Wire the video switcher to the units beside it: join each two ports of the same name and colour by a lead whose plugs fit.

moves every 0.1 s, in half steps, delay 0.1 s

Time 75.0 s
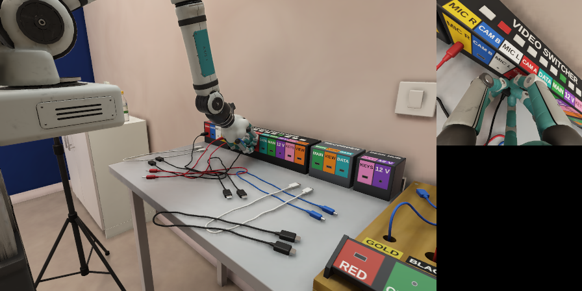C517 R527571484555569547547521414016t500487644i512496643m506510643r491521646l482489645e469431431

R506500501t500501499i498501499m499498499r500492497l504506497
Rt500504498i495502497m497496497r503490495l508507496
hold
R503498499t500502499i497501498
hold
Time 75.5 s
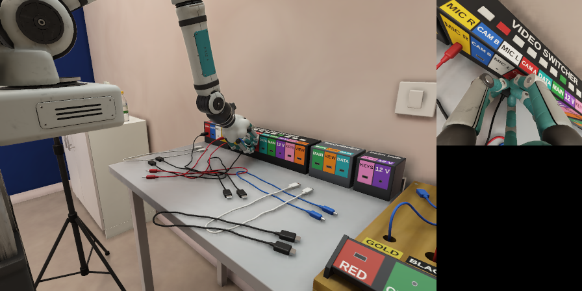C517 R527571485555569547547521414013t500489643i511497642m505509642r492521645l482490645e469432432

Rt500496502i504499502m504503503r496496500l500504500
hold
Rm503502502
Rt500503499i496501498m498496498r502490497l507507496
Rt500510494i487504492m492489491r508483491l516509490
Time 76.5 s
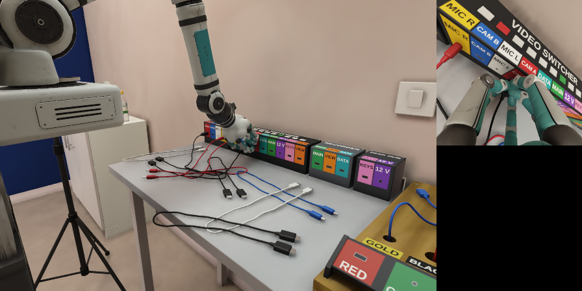C517 R527571484555569547547521414008t500491642i509497642m503505639r493519644l486488643e469432432

R510500506l517514488
R514500508
R516500512m495491494
R516498512m496492495
R515498509
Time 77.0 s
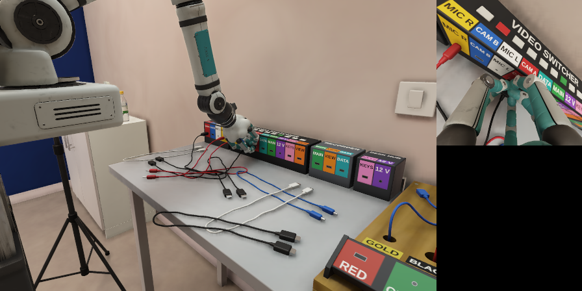C517 R528572485555570547547521414007t500491642i509497641m502504638r493519644l485488643e469432432

Rm497493496
Rm496492495r507481489l516513489
Ri486504491
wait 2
R513500506
R517498506
R520498505
R521500508
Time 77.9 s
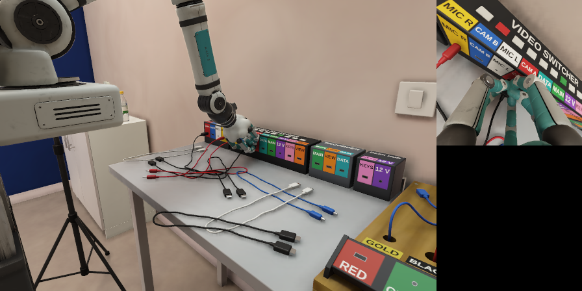C517 R528571485554570547547521414007t500491642i509497642m501504638r493519644l485488643e469432431

R519504511i487504491
R514502511r506482489
R513500513t500508495
R513496513m497493496
R517494510r506482490l515512490
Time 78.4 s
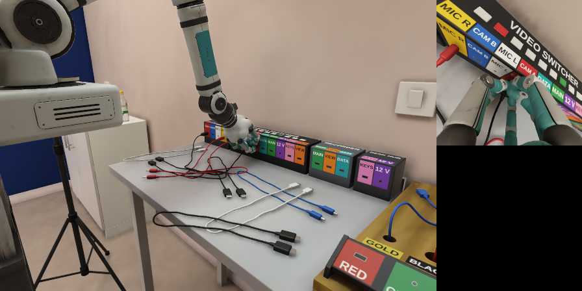C517 R529572485555569547547521414006t500491642i509497641m501504638r493519644l485489643e470433432

R519496511
R520498510
hold
Ri489504492
Rm498494496
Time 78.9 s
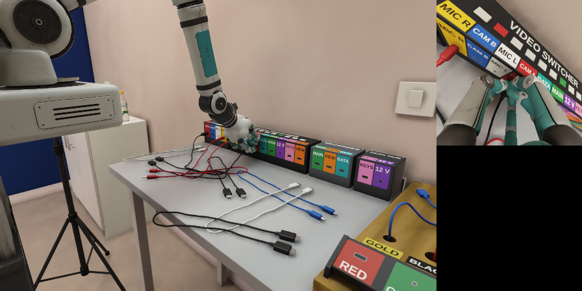C517 R529572485555569547547521414006t500491642i508497641m500504638r493519644l485489644e470433432

hold
Rt500507495
R522498513
R524498514t500506496i491503493m498495497r506486492l513508492
R517498510t500502499i497501498m499498499r502494497l505504497
R509498505t500499500i501500500m501500500r500500501l500501500
R503496502m501501500r500501500l499500500
R499492497t500499500i502499500
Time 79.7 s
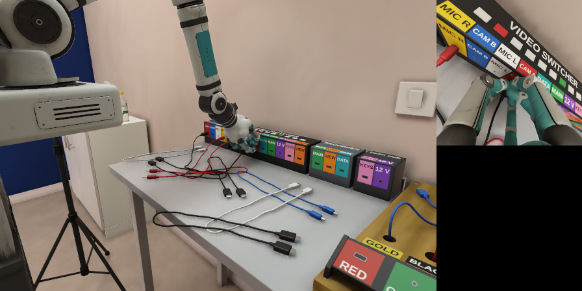C517 R529571485555569547547521414009t500489643i508497642m500505637r493520645l484488644e469433432

R497484493m502501501r499500499l499500500
R495474492
R493460489t500497500i504498500m504503501r497502500l496500500
R490452482t500488502i512496502m510511505r492506501l490500501
R487454467500508500500t500484503i516494504m514516507r489509502l486500502
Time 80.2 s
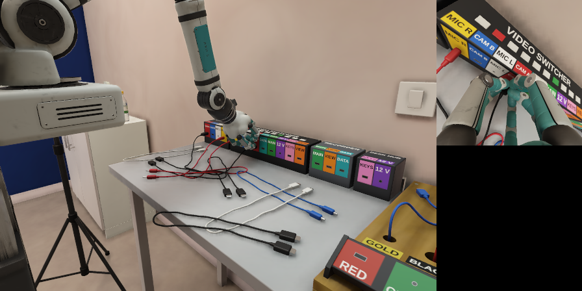C517 R528565484555569547547521414014t500486643i513496642m502507638r491522644l481488644e466426428

R487464455500518500500t500481503i518494504m515518507r488510502l484500502
R489480456500526500500i513496503m512514505r491507502
R491492462500532500500r495503501l494500501
R493498465500536500500t500497500i504499500r498500500l499501500
R494498464500538500500i502499500m502502500r500498500l501501500
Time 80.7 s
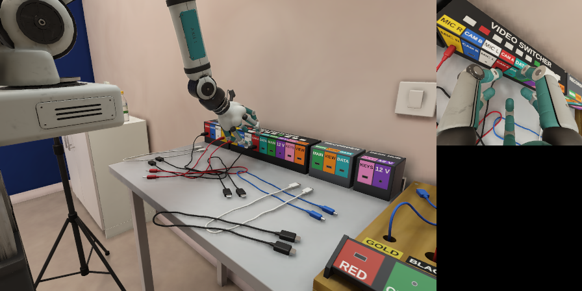C517 R525559474564569535528521407055t500466646i532490646m519527646r478532647l464488646e460420427

R494498464500538500500r501498500
R492498463500538500500m501501500r502498500
R491500464500538500500
R494500464500538500500r501499500
R495500466500538500500
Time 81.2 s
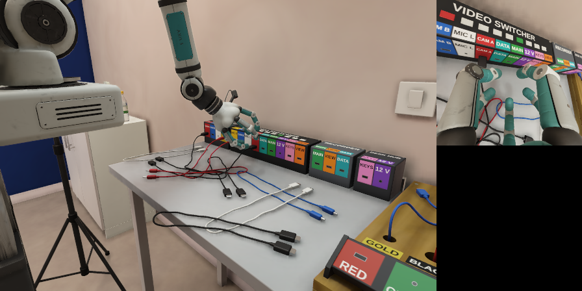C517 R524559464572569512495522403055t500465646i533489646m521529646r479529646l466489646e456420430

R496498465500538500500
R494498464500536500500
R494498464498536499500
R494500464500538500500
R496500465500538500500
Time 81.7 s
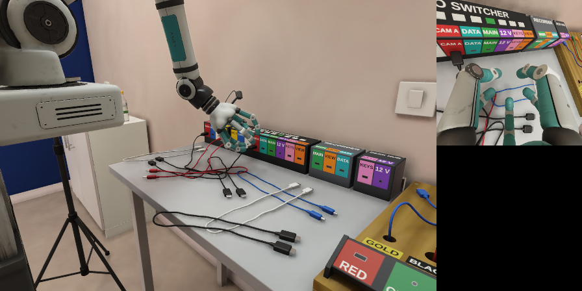C517 R522559455572569487463522410055t500465646i533489646m521529646r479529646l466489646e455422433

R496498465500538500500
R494498464500536500500
R494498464500536500500
R496500465500538500500
R496500465500538500500
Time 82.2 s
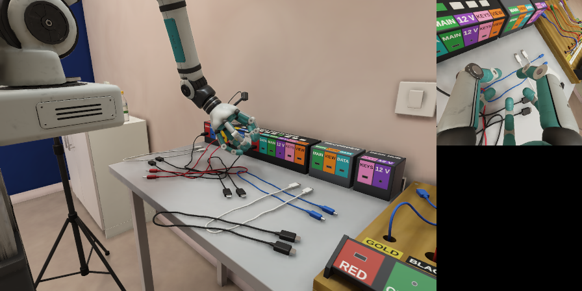C517 R521559445563569464435522428055t500465646i533489646m521529646r479529646l466489646e456423434

R497498463500536500500
R497498463500536500500
R496498465500538500500
R494500464500538500500
R496502465500536500500
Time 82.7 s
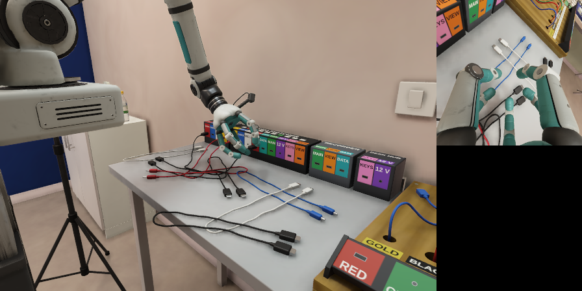C517 R519559436547569445414522454055t500465646i533489646m521529646r479529646l466489646e460426434

R497506463500536500500
R498508464498536499500
R497510466500538500500
R496512467500538500500
R498516468500534500500
